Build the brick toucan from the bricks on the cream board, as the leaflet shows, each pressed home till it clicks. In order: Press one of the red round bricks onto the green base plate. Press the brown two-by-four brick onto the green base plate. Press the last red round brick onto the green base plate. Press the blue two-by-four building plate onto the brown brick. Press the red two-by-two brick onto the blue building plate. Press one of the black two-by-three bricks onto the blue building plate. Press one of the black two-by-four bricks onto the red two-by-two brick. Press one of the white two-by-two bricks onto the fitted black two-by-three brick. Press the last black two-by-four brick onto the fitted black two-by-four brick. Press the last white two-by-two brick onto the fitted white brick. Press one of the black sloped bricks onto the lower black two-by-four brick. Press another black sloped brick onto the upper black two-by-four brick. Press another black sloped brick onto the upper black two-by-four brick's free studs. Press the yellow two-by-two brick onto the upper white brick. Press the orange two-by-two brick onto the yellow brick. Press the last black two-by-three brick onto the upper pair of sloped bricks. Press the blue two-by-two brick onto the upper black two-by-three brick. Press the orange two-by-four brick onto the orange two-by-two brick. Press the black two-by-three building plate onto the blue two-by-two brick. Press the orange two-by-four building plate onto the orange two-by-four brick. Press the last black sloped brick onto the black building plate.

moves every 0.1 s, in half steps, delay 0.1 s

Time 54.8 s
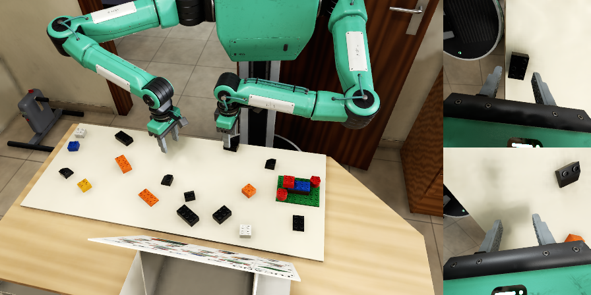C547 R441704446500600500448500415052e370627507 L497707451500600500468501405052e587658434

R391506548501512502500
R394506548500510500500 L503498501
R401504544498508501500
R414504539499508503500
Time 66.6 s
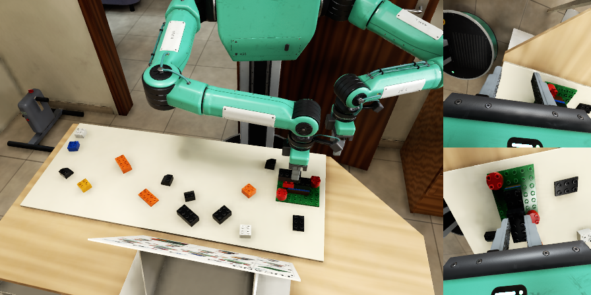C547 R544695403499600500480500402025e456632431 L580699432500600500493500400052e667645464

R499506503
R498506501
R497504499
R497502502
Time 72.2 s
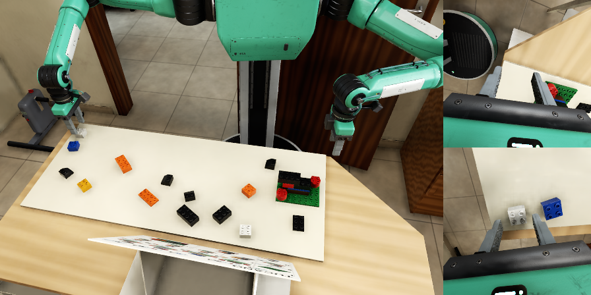C547 R359706473500600500488500401052e372618559 L580699432500600500493500400052e667645464

hold
hold
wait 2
R505498502
R507498501
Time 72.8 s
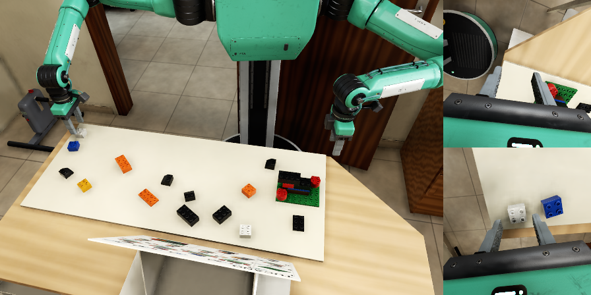C547 R360706473500600500488500401052e372618559 L580699432500600500493500400052e667645464

hold
hold
hold
R501504502
R503512501500498500500
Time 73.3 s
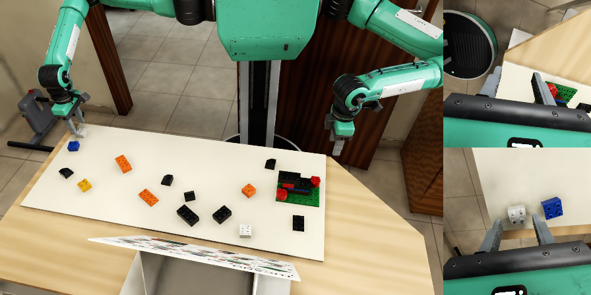C547 R360706472500600500488500401052e372618558 L580699432500600500493500400052e667645464

R503516501
R503514501
R503508501
hold
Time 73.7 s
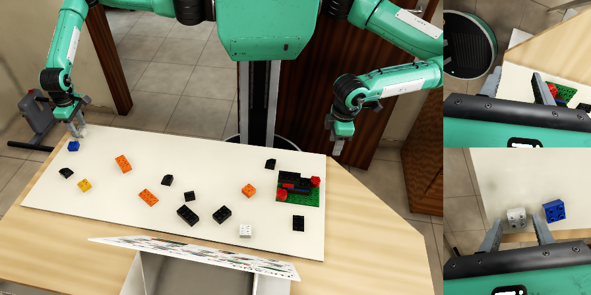C547 R360710472500600500489500401052e371618557 L580699432500600500493500400052e667645464

hold
hold
R501496502501500502460
R501498502501500502460
R503498501500500500460
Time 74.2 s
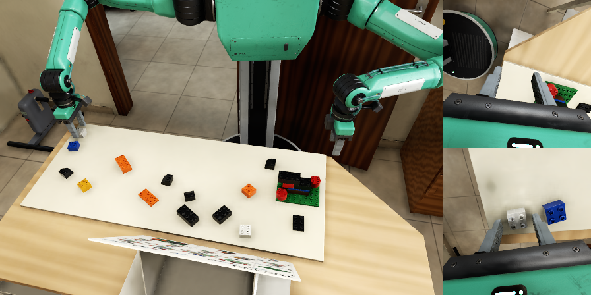C547 R360710472500600500489500401052e371618557 L580699432500600500493500400052e667645464

hold
R501496502500500500460
R501496502500500500475e500508504
Re500508500
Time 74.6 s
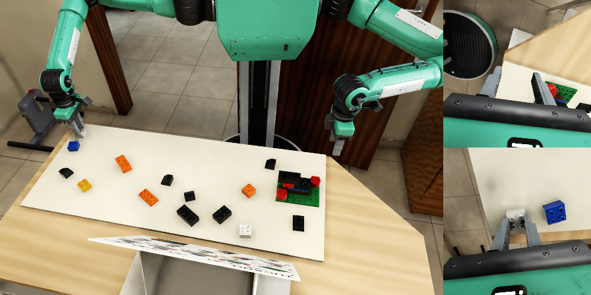C547 R360710472500600500489500401025e371619557 L580699432500600500493500400052e667645464

hold
hold
hold
R507482501
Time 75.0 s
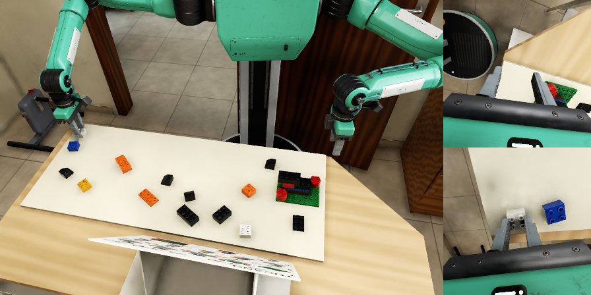C547 R360710472500600500489500401025e371619557 L580699432500600500493500400052e667645464

R517468497
R541462488
R570464477
R593472466
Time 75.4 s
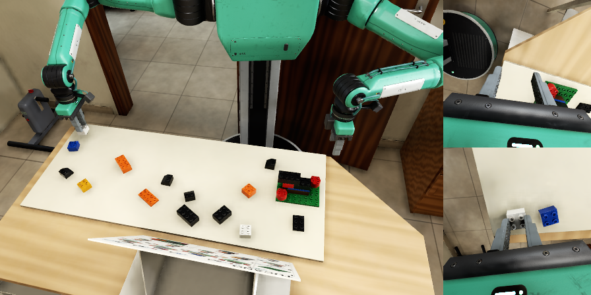C547 R369703469500600500489500401025e371619557 L580699432500600500493500400052e667645464

R606480463500502500500e489512460
R609484461
R612482462
R612482462
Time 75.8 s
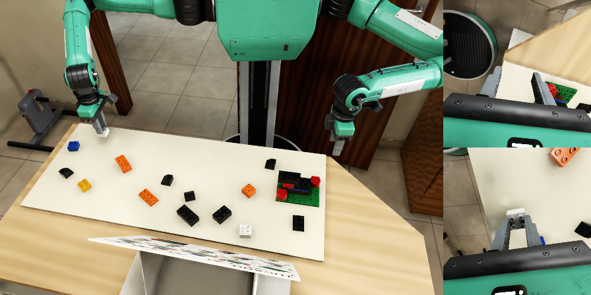C547 R389700461499600500488500401025e370620550 L580699432500600500493500400052e667645464

R612484462499502498500
R610484463
R610482463
R611482460
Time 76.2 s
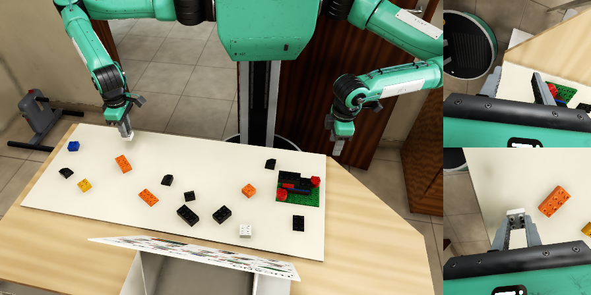C547 R416696451499600500487500401025e367623528 L580699432500600500493500400052e667645464

R609482461500502500500
R612482462e518508377
R612482462499502498500e529504376
R609482461e535504379
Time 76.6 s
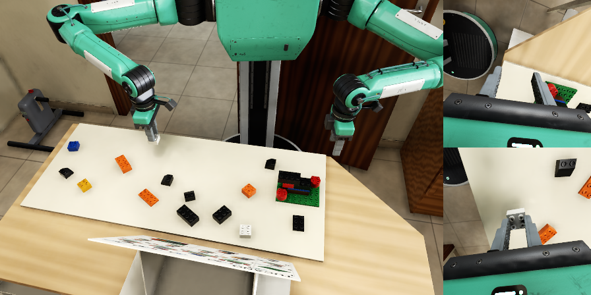C547 R438693443499600500486500401025e370625509 L580699432500600500493500400052e667645464

R610484463e546504378
R610484463502502499500
R610482463
R609482461
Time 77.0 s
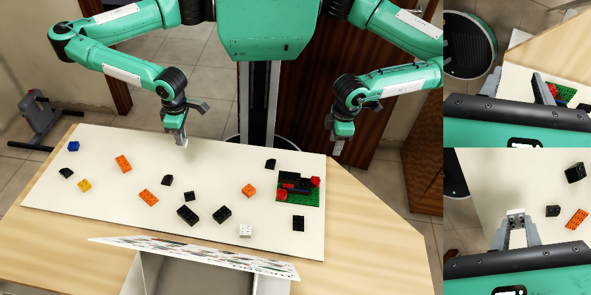C547 R465689433499600501485501401025e383626476 L580699432500600500493500400052e667645464

R609482461499502498500
R608482464e584494404
R608482464
R610482463
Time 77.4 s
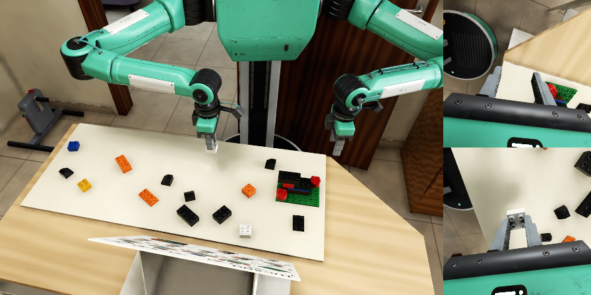C547 R489685425499600501484500401025e402626454 L580699432500600500493500400052e667645464

R609484461500502500500
R607484462
R607482462
R607482462497502499500
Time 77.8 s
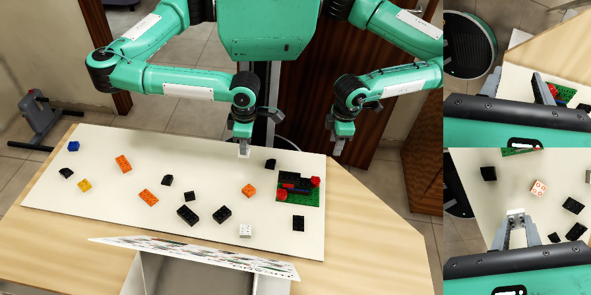C547 R513682415499600501483501401025e425625439 L580699432500600500493500400052e667645464

R606482463
R606482463
R606486463499500498500
R604502464499502498500
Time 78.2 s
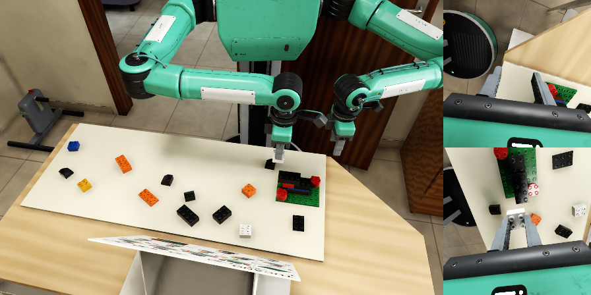C547 R538679407499600501482500402025e449624431 L580699432500600500493500400052e667645464

R595522465
R564550475
R533570489
R509564495
